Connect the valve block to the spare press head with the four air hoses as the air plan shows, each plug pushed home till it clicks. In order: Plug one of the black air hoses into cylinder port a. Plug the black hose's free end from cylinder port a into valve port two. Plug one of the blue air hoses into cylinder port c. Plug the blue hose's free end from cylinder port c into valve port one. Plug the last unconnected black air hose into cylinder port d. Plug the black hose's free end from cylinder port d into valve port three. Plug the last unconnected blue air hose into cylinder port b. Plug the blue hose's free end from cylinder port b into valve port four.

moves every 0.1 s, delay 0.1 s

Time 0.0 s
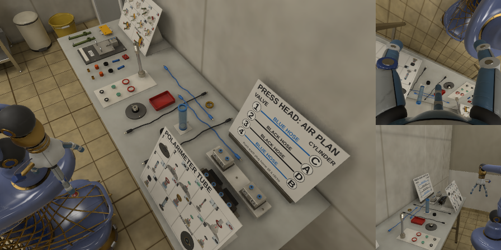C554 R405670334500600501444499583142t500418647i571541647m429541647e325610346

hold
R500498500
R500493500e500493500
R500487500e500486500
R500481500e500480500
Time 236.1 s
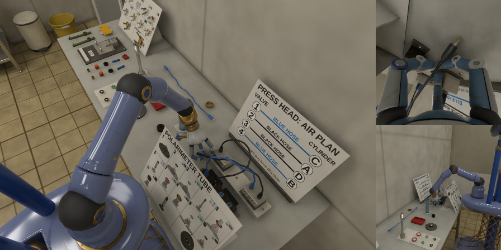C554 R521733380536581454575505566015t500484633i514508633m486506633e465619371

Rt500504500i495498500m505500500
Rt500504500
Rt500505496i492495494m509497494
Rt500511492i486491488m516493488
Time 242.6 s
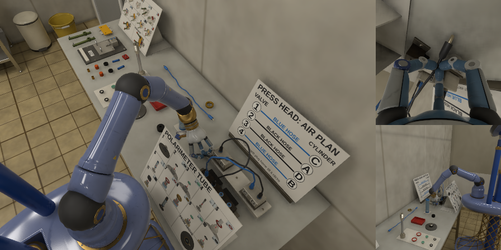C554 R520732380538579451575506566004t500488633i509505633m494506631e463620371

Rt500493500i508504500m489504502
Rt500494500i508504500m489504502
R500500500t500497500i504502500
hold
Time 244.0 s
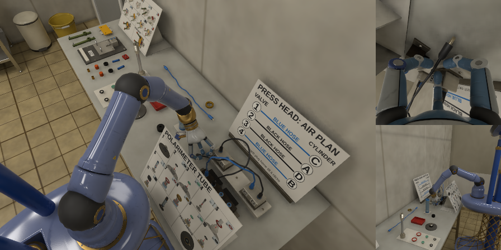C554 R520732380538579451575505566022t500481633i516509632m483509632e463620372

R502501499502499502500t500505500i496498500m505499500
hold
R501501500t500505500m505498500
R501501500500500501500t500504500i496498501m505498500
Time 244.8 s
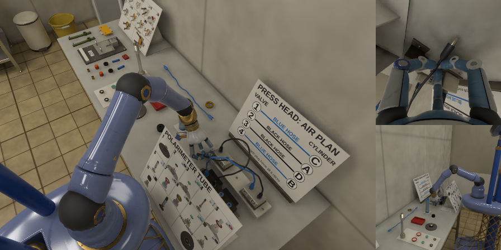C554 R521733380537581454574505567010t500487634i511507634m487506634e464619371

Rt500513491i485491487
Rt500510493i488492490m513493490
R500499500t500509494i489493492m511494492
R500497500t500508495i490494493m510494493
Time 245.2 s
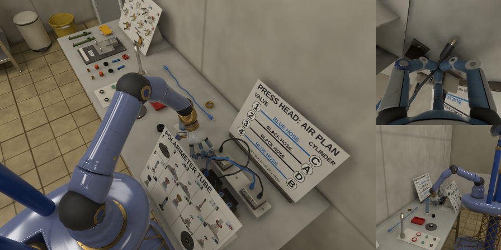C554 R521733380536581454574505567005t500489632i509506632m491505632e464619371

R500493500t500507496i491494494m509495494
R500490500i492495494
R500487500t500506496i493495495m508495495
R500484499m507496495
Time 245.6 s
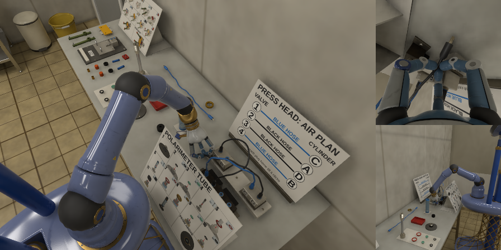C554 R521730380536581454574505567006t500489633i509506632m491505632e464617370

R500486499t500505497i494495496
R500493500i494496496m506496496
hold
Ri495496496
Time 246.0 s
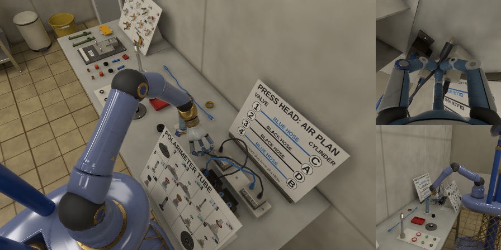C554 R521725380536581454574505567006t500489633i509506633m492506632e463614368

Rm505496496
Rt500504497
R501484501501500501500
R501460503503500502500
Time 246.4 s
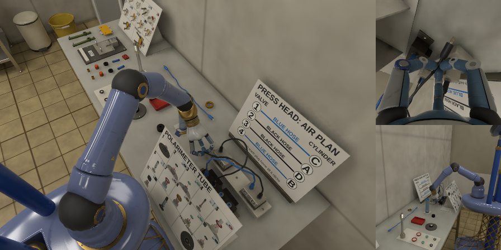C554 R521725380536581454574505567006t500489633i509506633m492506633e463614368

R502444502506500504500
R503440499509500507500t500505497
R506441496511501508500
R507441491512502509500i494496496m506496496
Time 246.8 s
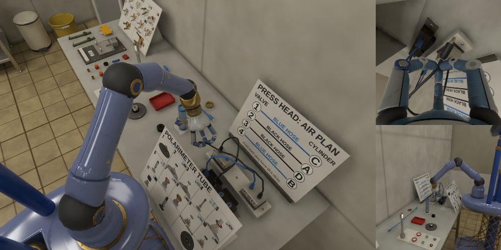C554 R521705381532587461573504568006t500488633i509506632m492505633e463599357

R508444489513505508500
R508449488513511506500
R507455490512520503500
R506461492512528501500i495496496
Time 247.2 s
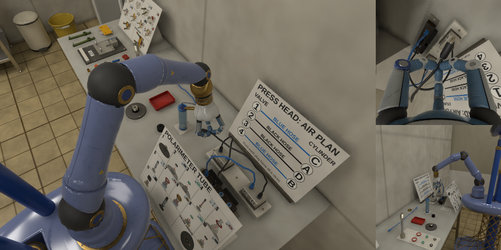C554 R524682378520595476578499562006t500488633i509506632m492505633e463585339

R505466492511532500500m505496496
R505467492511534500500
R507471489511535501500
R510477484510535501500
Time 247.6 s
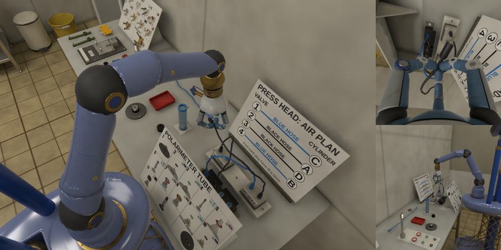C554 R526667375511599487597492521005t500488633i509506632m492506633e461580331

R512486477509535503500
R514491473508535504500
R516494470507535505500
R516495469507535505500
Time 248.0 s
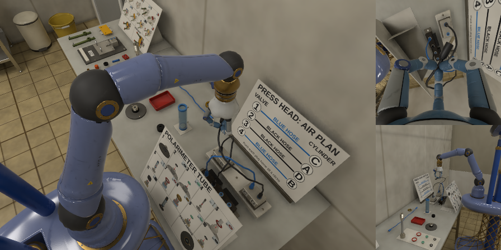C554 R530660366503600497595496469005t500488633i509506632m492506633e462578326

R516496469507535506500
R515495469507535506500
R515496469506535507500
R515497470505535508500
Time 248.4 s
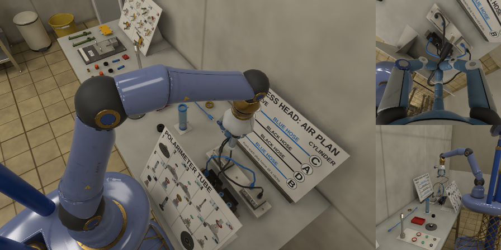C554 R537658354496600508566509425005t500488633i509506632m492506633e465578322

R514502471504535510500
R512508472504534511500
R510515473503534512500
R509519473502534513500
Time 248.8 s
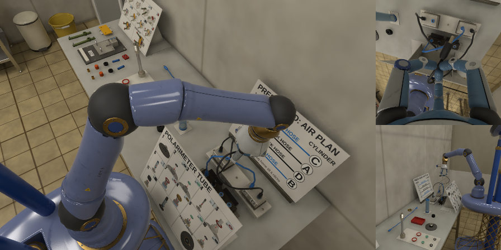C554 R543658342489598519518521404005t500488633i509506632m492506633e472580319

R509520474501533514500
R509521474500533515500
R509521474500533516500
R508521474499532516500
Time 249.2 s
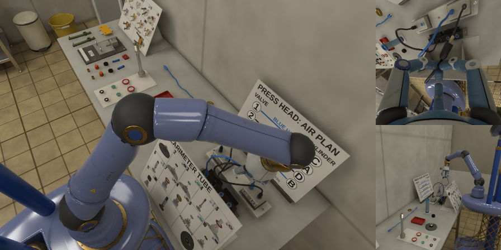C554 R547667331480594528466520408005t500488633i509506632m492506632e482586318

R508522474499532517500
R508522474500532517500
R501526486503524514500
R489532505507511511500
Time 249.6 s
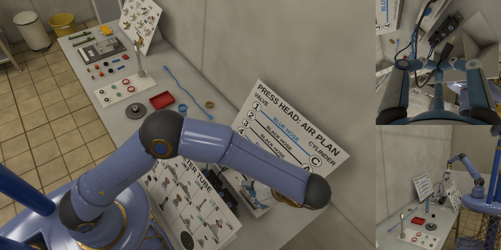C554 R550676320473588539424505436005t500488633i509506632m492506632e493595315

R479537522511503509500
R475539530512500509500
R473540532513500509500
R472540533513500509500
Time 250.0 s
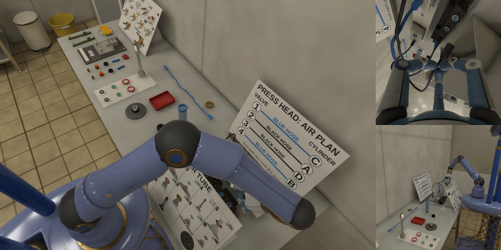C554 R543691327465577553417500444005t500488633i509506632m492506632e499601315

R477538528512500507500
R483535521509500505500
R490531512506500504500
R496524505
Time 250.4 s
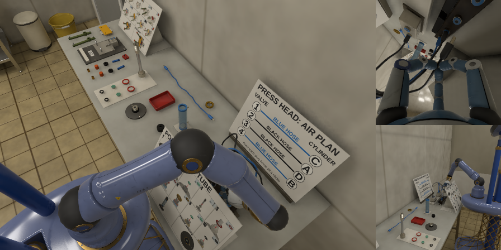C554 R533707339456563564417500444005t500488633i509506632m492506632e505610316

R499516501
hold
hold
hold
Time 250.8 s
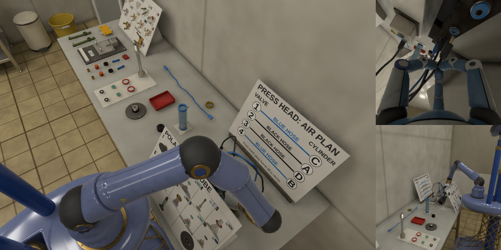C554 R531714340455561566417499444005t500488633i509506632m492506632e509616315

hold
hold
hold
hold
